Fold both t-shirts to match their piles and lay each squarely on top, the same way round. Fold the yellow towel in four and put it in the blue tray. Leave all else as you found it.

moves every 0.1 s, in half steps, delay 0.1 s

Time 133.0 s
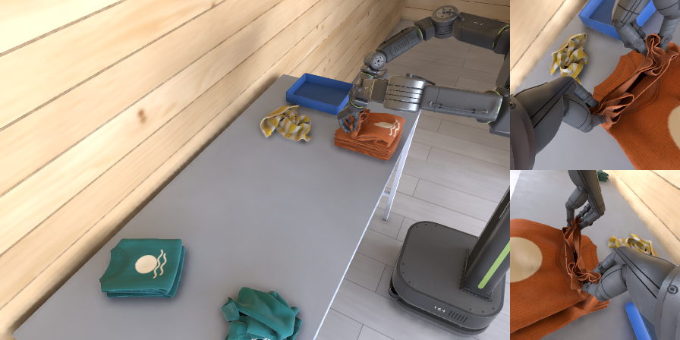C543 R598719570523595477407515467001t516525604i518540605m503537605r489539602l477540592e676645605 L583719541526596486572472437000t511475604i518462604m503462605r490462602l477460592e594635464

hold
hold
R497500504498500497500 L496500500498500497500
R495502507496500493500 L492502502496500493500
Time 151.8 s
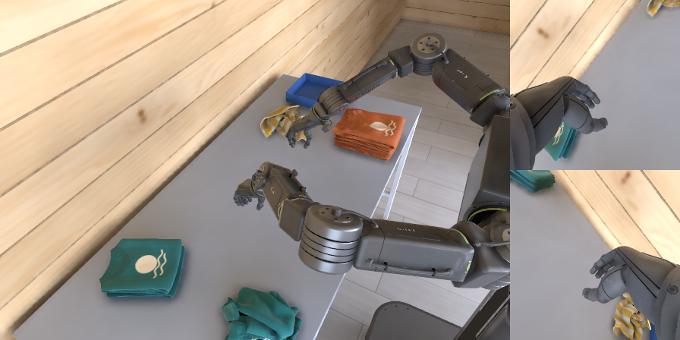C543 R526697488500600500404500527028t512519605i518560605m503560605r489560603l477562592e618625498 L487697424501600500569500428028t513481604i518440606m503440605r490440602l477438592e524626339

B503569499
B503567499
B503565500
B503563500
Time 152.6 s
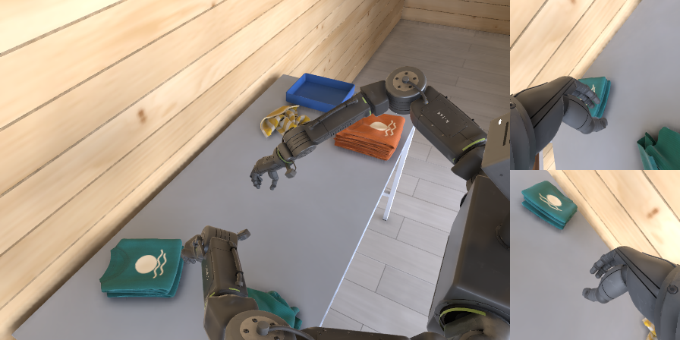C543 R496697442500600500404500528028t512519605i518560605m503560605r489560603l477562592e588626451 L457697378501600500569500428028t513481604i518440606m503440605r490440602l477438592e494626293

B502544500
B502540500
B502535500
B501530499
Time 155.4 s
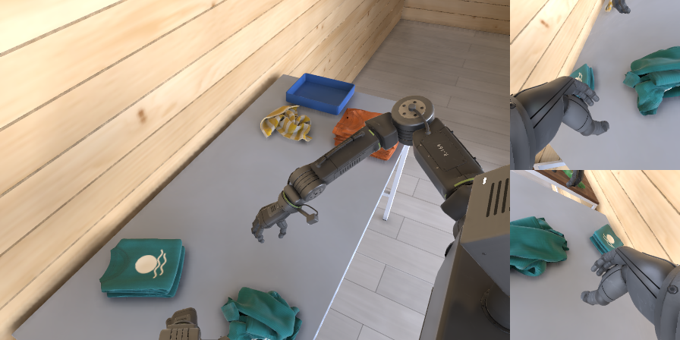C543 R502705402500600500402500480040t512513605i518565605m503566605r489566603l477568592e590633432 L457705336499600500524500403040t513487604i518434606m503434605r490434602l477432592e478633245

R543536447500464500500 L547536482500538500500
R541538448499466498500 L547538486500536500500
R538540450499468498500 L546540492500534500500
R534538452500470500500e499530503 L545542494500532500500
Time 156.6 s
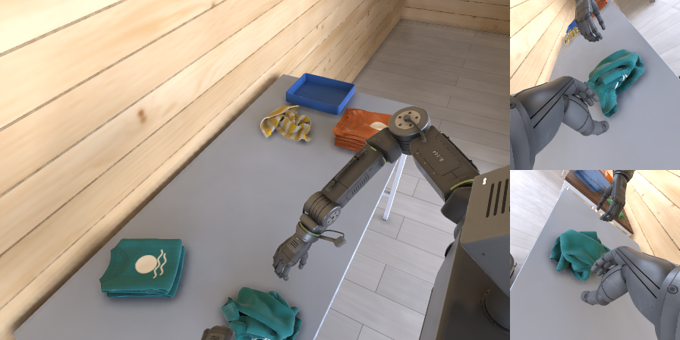C543 R515719384499600500418499443040t512513605i518565605m503566605r489566603l477568592e591641433 L473719332500600500482500402040t513487604i518434606m503434605r490434602l477432592e478643243

L502500503500492500500t500506500i500495500m500495500r500495500l500495500e498490508
L501500509500484500500t500511500i500489500m500489500r500489500l500492499e496484516
L503500512500476500500t500512500i500488500m500488500r500488500l500491498e495482519
L503500512500472500500e496494514
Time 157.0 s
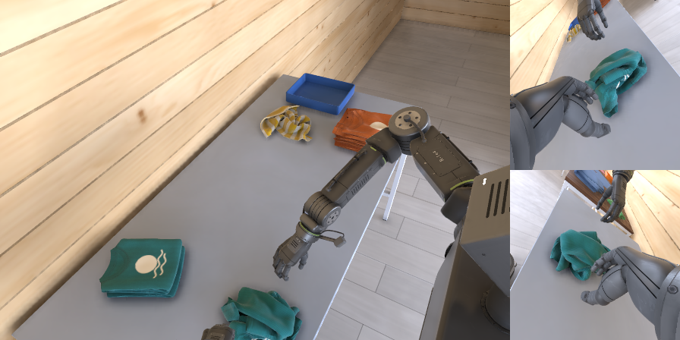C543 R515719384500600500418500443040t512513605i518565605m503566605r489566603l477568592e591641433 L473719333500600500487500401055t513494604i518427606m503427605r490427602l477426592e477642244

L501502513500470500500e497504506
L501506513500468500500
L501508513500466500500t500501500
L502508515500464500500
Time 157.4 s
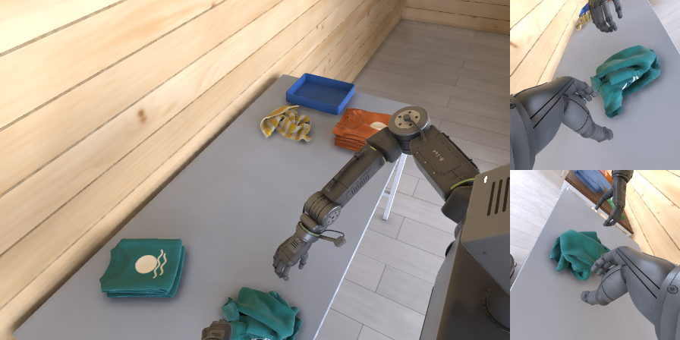C543 R515719384500600500418499443040t512513605i518565605m503566605r489566603l477568592e590641433 L472720335500600500504500400066t513500604i518422606m503422605r490421602l477422590e477642245

L502510515500462500500
L502512515501460502500
L504514514503458501500
L503514512503458501500
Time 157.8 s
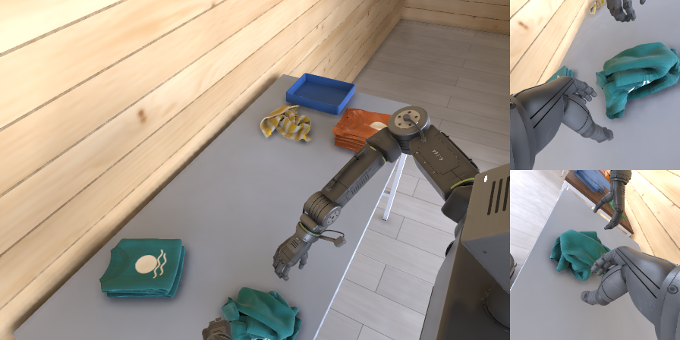C543 R515719384500600500418499443040t512513605i518565605m503566605r489566603l477568592e590641433 L473722337500600499524499403066t513500604i518422606m503422605r490421602l477422590e477646247

L501516513503458501500
L501518513501458502500
L503520512500460500500e497532527
L503522512500462500500e497530527
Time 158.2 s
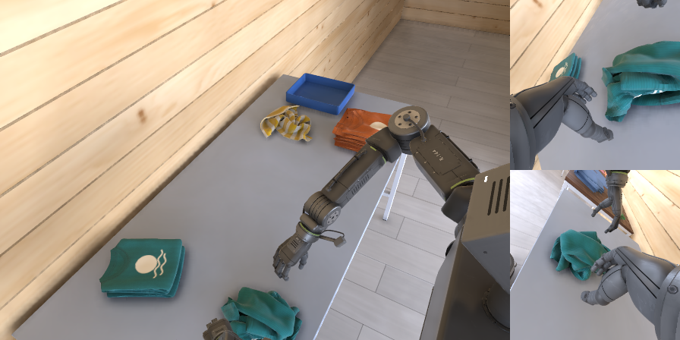C543 R515719384499600500418499443040t512513605i518565605m503566605r489566603l477568592e590641433 L473724340500600500546500411066t513500604i518422606m503422605r490421602l477422590e477652248

L503526510501468502500e498528524
L503530510501474502500
L503536510501478502500
L505540509500480500500
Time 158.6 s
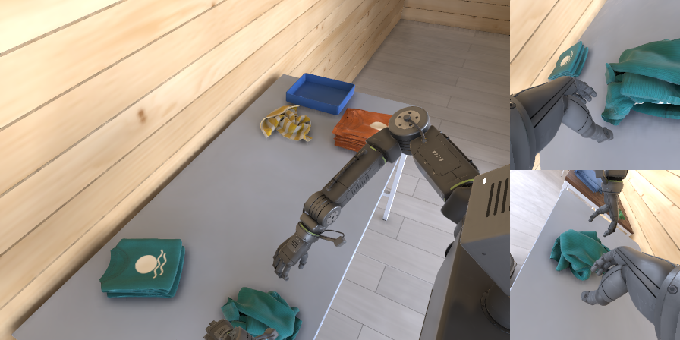C543 R515719384499600500418499443040t512513605i518565605m503566605r489566603l477568592e591641433 L473729342500600500561500421066t513500604i518422606m503422605r490421602l477422590e476657252

L503542505500482500500
L502540503500484500500
L503536501
L502534499
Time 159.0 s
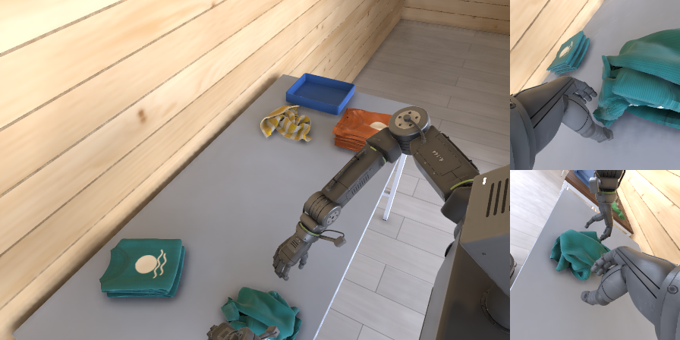C543 R515719384499600500418499443040t512513605i518565605m503566605r489566603l477568592e591641433 L473736343500600500569500427066t513500604i518422606m503422605r490421602l477422590e477662256

L502530499
L502528499
L502518499
hold
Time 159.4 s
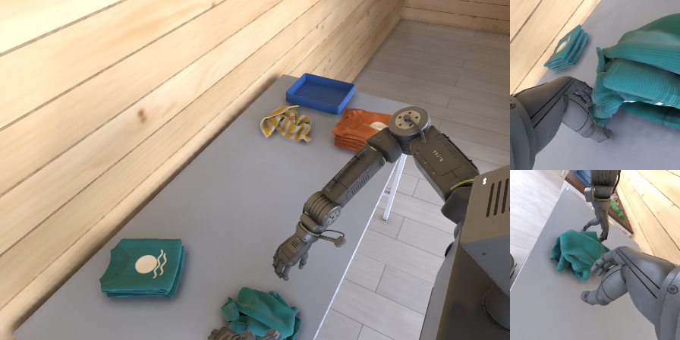C543 R515719384499600500418499443040t512513605i518565605m503566605r489566603l477568592e591641433 L473741343500600500570500428066t513500604i518422606m503422605r490421602l477422590e478666257

hold
hold
Lt500494500i500504499m500505500r500505500l500509501
hold
Lt500494500i500505500m500506500r500505500l500508501
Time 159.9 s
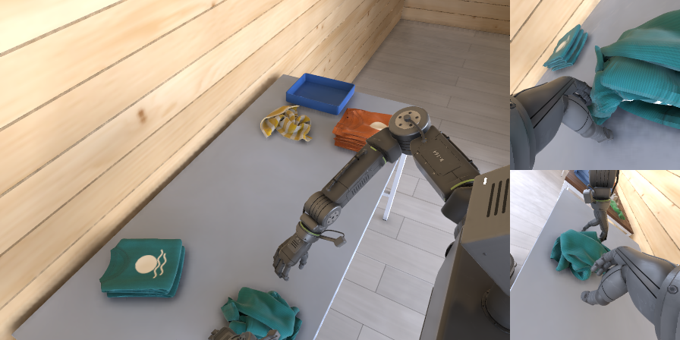C543 R515719384499600500418499443040t512513605i518565605m503566605r489566603l477568592e591641433 L473741343500600500570500428065t513499604i518423605m503422605r490422602l477424591e478667257

Lt500495500i500506500m500505500r500505500l500507500
Lt500495500i500507500m500505500r500505500l500506500
Lt500495500i500506500m500505500r500505500l500506500
Lt500495500i500505500m500505500r500505500l500506500
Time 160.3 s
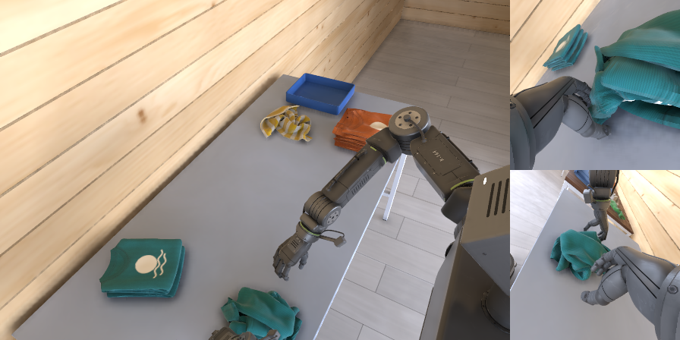C543 R515719384499600500418499443040t512513605i518565605m503566605r489566603l477568592e591641433 L473741343500600500570500428052t513493604i518430605m503428605r490429602l477435591e478667257

Lt500495500i500505500m500505500r500505500l500506500
Lt500495500i500505500m500505500r500505500l500505500
Lt500495500i500505500m500504500r500505500l500505500
Lt500495500i500505500m500504500r500505500l500505500
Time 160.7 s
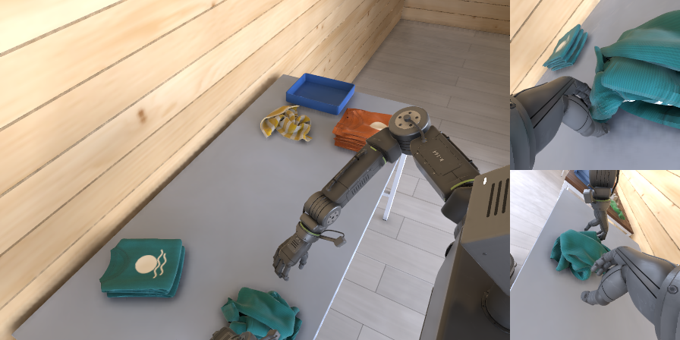C543 R515719384499600500418499443040t512513605i518565605m503566605r489566603l477568592e591641433 L473741343500600500570500428043t512489604i518435605m503434605r490435602l477442591e478667257

Lt500495500m500504500r500505500l500505500
Lt500495500i500504500m500504500r500505500l500505500
Lt500495500i500504500m500504500r500505500l500505500
Lt500494500i500504500m500504500r500505500l500505500
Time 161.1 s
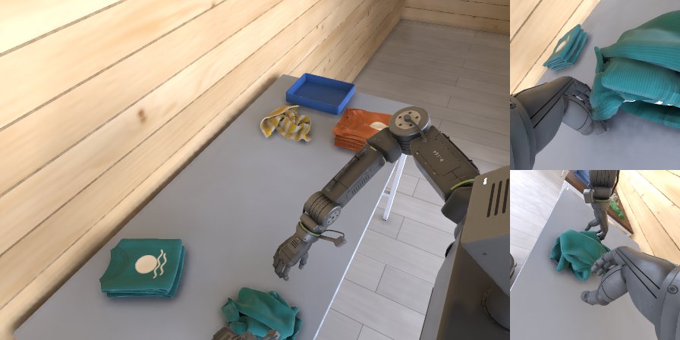C543 R515719384499600500418499443040t512513605i518565605m503566605r489566603l477568592e591641433 L473741343500600500570500428035t512486604i518439605m503439605r490441602l476448592e478667257

Lt500494500i500505500m500504501r500505500l500505500
Lt500494500i500505500m500504501r500505500l501505500
Lt500493500i500505500m500504500r500505500l501505500
Lt500493500i500505500m500506500r500505500l500505500
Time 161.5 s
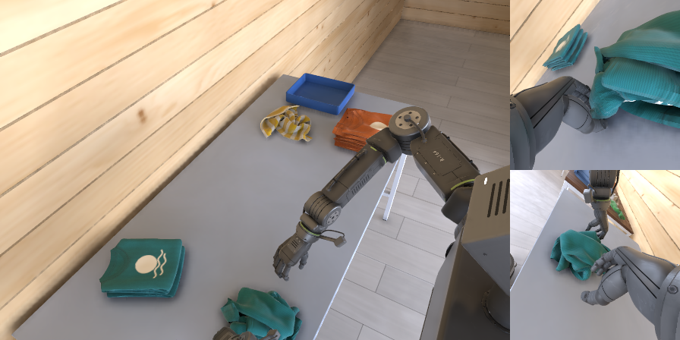C543 R515719384499600500418499443040t512513605i518565605m503566605r489566603l477568592e591641433 L473741343500600500570500428026t512482605i518444605m503443605r490448602l476455592e478666257

Lt500492500i500505500r500505500l500504500
Lt501491499i500505500m500505500r500505500
Lt501490499i500505500m500506500r500505500
Lt501490499i500506500m500506500r500505500
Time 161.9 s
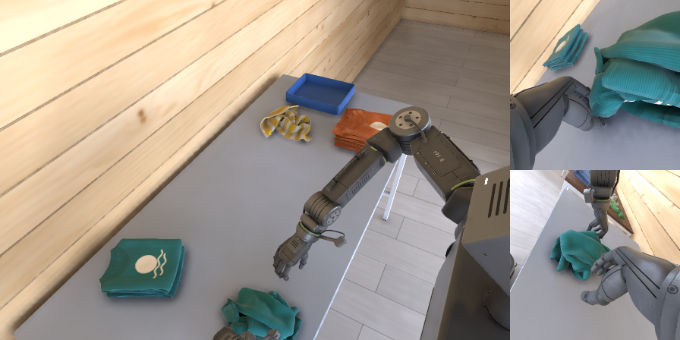C543 R515719384499600500418499443040t512513605i518565605m503566605r489566603l477568592e591641433 L473741343501600500570500428017t512478605i518450606m503449605r490454602l477460592e478666257

Li500506500m500506500r500505500
Lt500492499i500507499m500506499r500505500
Lt500492499i500507498m500506499
Lt500491499i500507498m500506499
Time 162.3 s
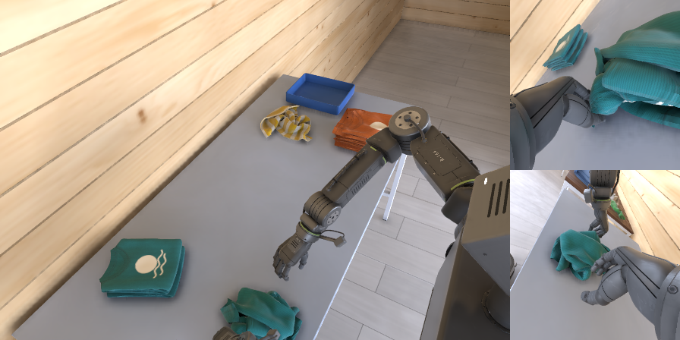C543 R515719384499600500418499443040t512513605i518565605m503566605r489566603l477568592e591641433 L473741343500600500570500428005t513473605i518455606m503456606r490460603l477460592e478666257

Lt501489497i499506498m501502499
Lt502476491i498513495m501506497
Lt504465483i497519491m501510494
Lt505463481i497521490m501511494
hold
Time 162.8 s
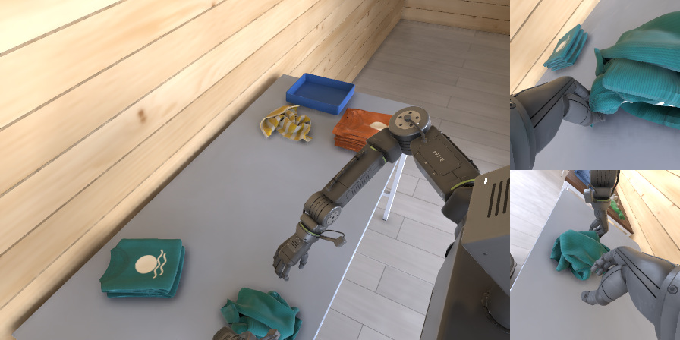C543 R515719384499600500418499443040t512513605i518565605m503566605r489566603l477568592e591641433 L473741343500600500570500428002t513471606i519456606m504457606r490461603l477460592e478666257

hold
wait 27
R504496502500502500500 L500484500502500503500
R504492507499502503500 L501466502505502504500e495482496
R507488512498504504500 L503446505506504506500
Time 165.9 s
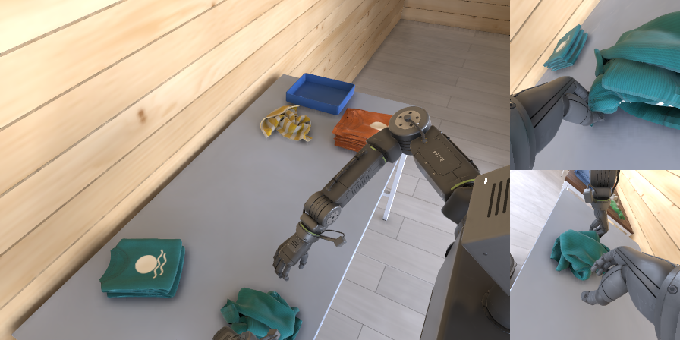C543 R515719384499600500418499443040t512513605i518565605m503566605r489566603l477568592e591641433 L473741343500600500570500428001t512471605i517457606m504457606r490461603l477460592e478666257

R508486514497504506500 L506436506506504506500
R510486517497504506500 L507430508507504508500
R510486517497504506500 L505426509509504507500
R510488517495504507500 L503424510509506507500
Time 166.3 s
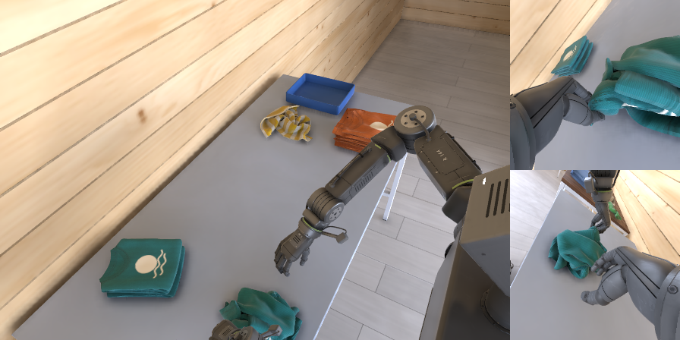C543 R516717387497600498417496445040t512513605i518565605m503566605r489566603l477568592e595641433 L473732344497600504568505427001t512471605i517456606m504457606r490461603l477460592e477662255

R509486516495504507500 L503420512509506507500e493460492
R508486518495504507500 L504418511509506507500
R508486518495504507500 L505414513510506508500
R508486518495504507500 L504412514510506508500
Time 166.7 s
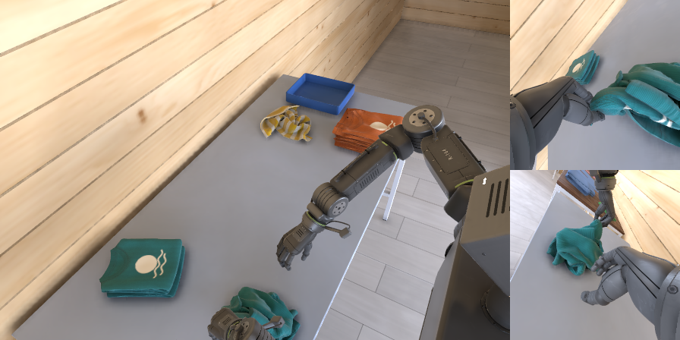C543 R517715390493600496416492447040t512513605i518565605m503566605r489566603l477568592e600641434 L474719346493599509566511425001t512470605i517456606m504457606r490461603l477460592e476657254

R508486518495504507500 L504410514511508510500
R508486518495504507500 L505410516513508511500
R508488518496506509500 L503410517516508511500e498466489
R507488519496506509500 L505408520519508512500e498468489
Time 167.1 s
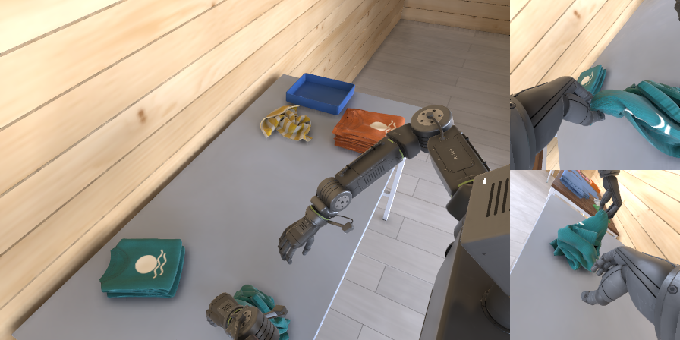C543 R518712393488599493415487449040t512513605i518565605m503566605r489566603l477568592e605642434 L474705349488598515562519424001t512470605i517456606m504457606r490461603l477460592e476651252

R506488518496504509500 L503406521519510512500e499468491
R506488518496504509500 L503404524520510514500e500470496
R506488518494504510500 L503406524520510514500e499470498
R506488518494502510500 L504406526521510513500e501472502
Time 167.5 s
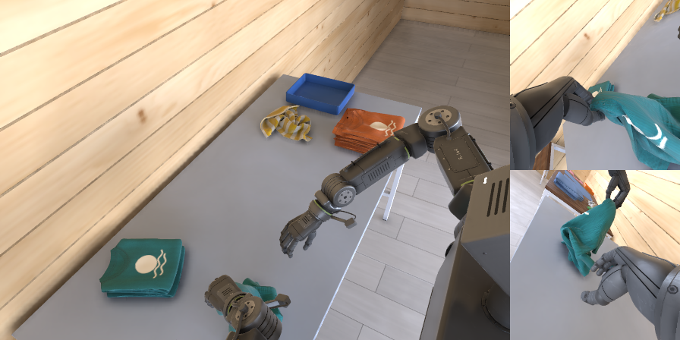C543 R519711396483598491414481452040t512513605i518565605m503566605r489566603l477568592e610643434 L474690353482595525556531423001t512470605i517456606m504457606r490461603l477460592e476646251

R506488518494502510500 L504404526521510513500
R505490516494502510500 L502404527521510513500
R505490516494504510500 L501404525520510514500
R503490517496504509500 L501404525521510516500
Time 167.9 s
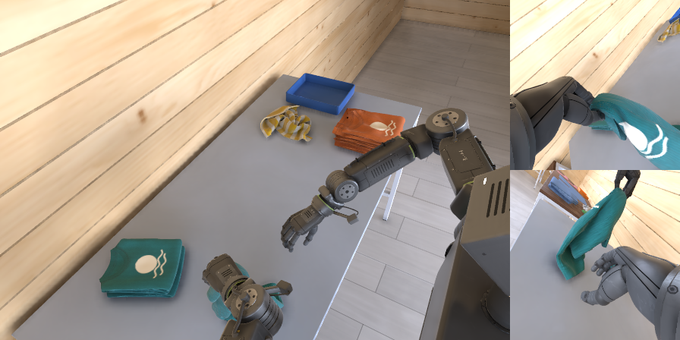C543 R519709399478597488415475454040t512513605i518565605m503566605r489566603l477568592e615644433 L474675358477590537550543425001t512470605i517456606m504457606r490461603l477460592e476641251

R505490516496504509500 L501404522520510514500e501472502
R505490516496502509500 L502404520521508513500e502472503
R504490514494502510500 L502404520520508511500e502470503
R502490515494502510500 L503406517519510509500e503472501
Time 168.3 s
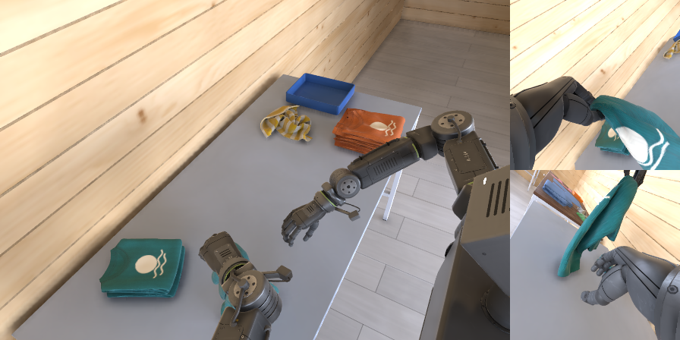C543 R520707402472595486416469456040t512513605i518565605m503566605r489566603l477568592e618646433 L474659362473584547542555427001t513470605i517456606m504457606r490461603l477460592e476637251

R501490513494502510500 L502406515518510508500
R503492512496502509500 L499406514518510508500
R503492512496504509500 L501410513518510508500
R503492512496504509500 L501410513518508508500
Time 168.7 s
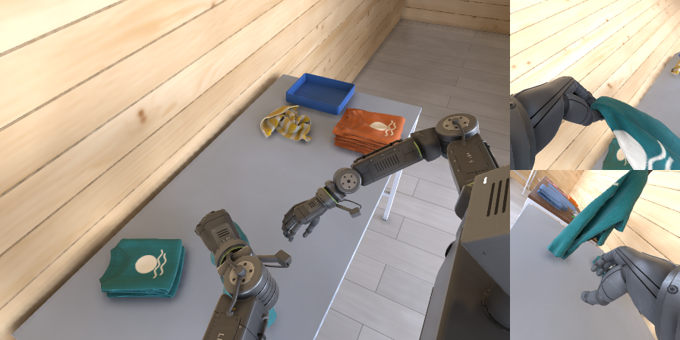C543 R519706404467593484417463458040t512513605i518565605m503566605r489566603l477568592e621647432 L474644366472577557535564431001t513470605i517456606m504457606r490461603l477460592e476633251

R501492513496504509500 L500414512517508509500
R501494513496502509500 L500414512517508509500e504474507
R500494512496502509500 L501418509516508507500
R501494509496502509500 L501420509516508507500
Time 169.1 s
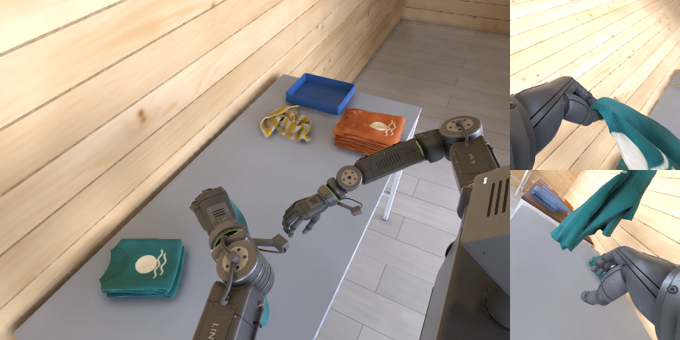C543 R519705407462591482418458460040t512513605i518565605m503566605r489566603l477568592e623649431 L474630369471570565529571436001t513469605i517456606m504457606r490461603l477460592e477629252

R501494509495502507500 L501422506516508507500
R500494507497502506500 L501426506515508505500
R500494507497502506500 L501430506515508505500
R499496505497502506500 L499434505513506506500
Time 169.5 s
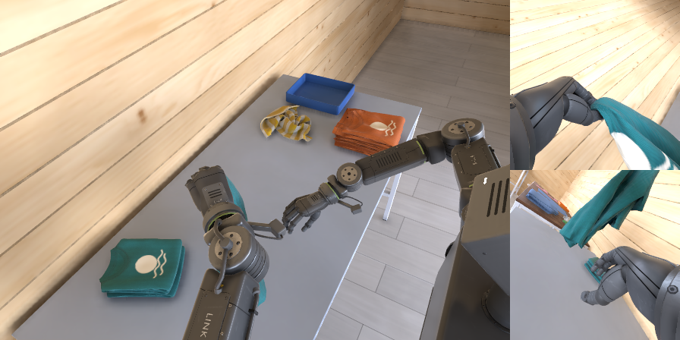C543 R519704409458589480420454462040t512513605i518565605m503566605r489566603l477568592e625650431 L474617371472564572524577441001t513469605i517455606m504457606r490461603l477460592e477625253

R499498505497502506500 L500440504513506506500
L501456502e503486505
R501498502
R502498499
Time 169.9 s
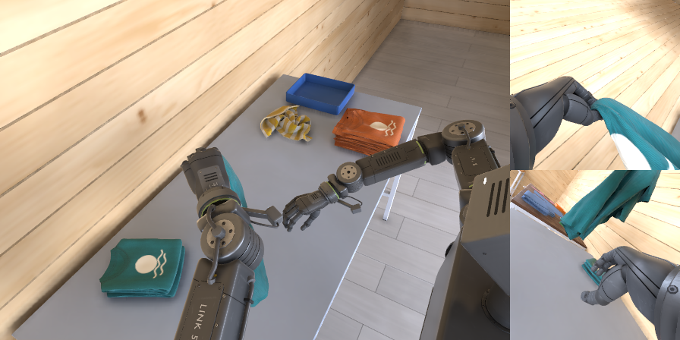C543 R519704410455587479421450464040t512513605i518565605m503566605r489566603l477568592e625651431 L474607372473558577519581445001t513469605i517455606m504457606r490461603l477460592e478623254

hold
hold
hold
hold
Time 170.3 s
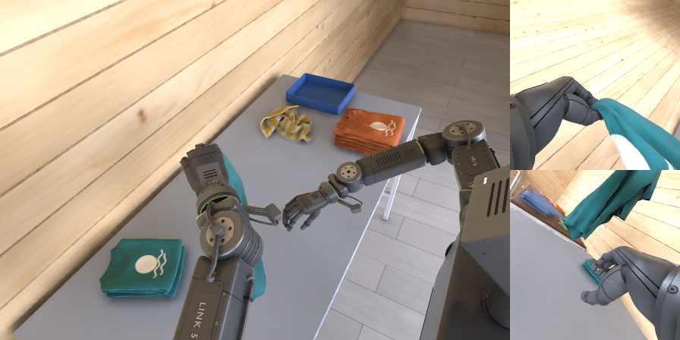C543 R519704410455587479421450464040t512513605i518565605m503566605r489566603l477568592e625651431 L474606372473557577519582446001t513469605i517455606m504457606r490461603l477460592e478622254

hold
R501498497 L500500496
hold
hold
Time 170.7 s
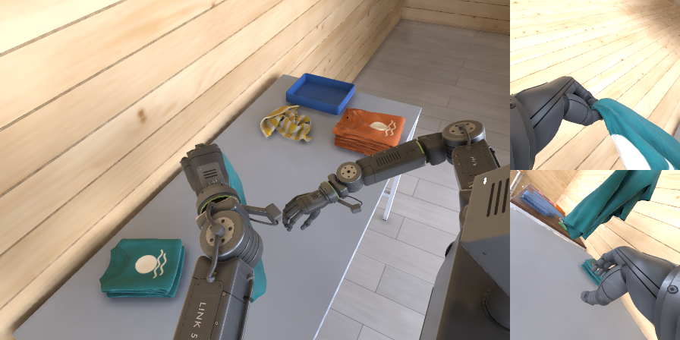C543 R519704410455587479421450464040t512513605i518565605m503566605r489566603l477568592e625651431 L474606372473557577519582446001t513469605i517455606m504457606r490461603l477460592e478622254

hold
hold
hold
hold
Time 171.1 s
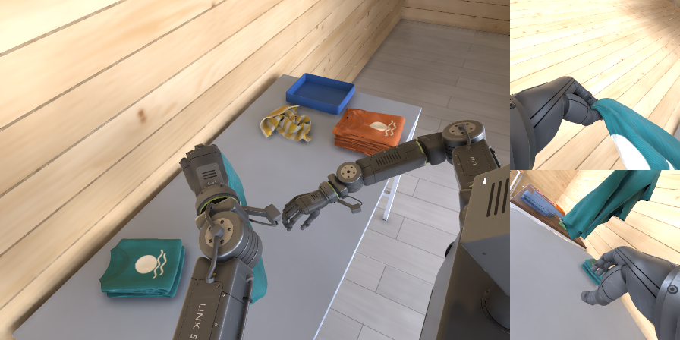C543 R519704410455587479421450464040t512513605i518565605m503566605r489566603l477568592e625651431 L473607372473557577519582446001t513469605i517455606m504457606r490461603l477460592e478622254

hold
hold
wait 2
B500498500
B502492500
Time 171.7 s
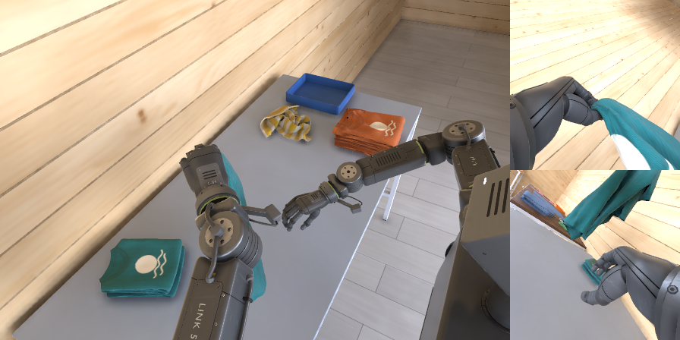C543 R519704410455587479421450464040t512513605i518565605m503566605r489566603l477568592e625651431 L473607372473557577519582446001t513469605i517455606m504457606r490461603l477460592e478622254

B504483500
B506473500
R503502505 B508464500
B510456500
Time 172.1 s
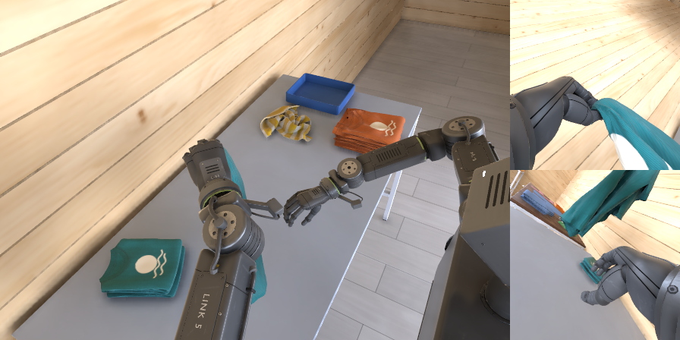C543 R520703415455587480421450464040t512513605i518565605m503566605r489566603l477568592e627651437 L475606377473557578519582446001t513469605i517455606m504457606r490461603l477460592e480623260

B512449499
B513444499
B514440500
B515437500
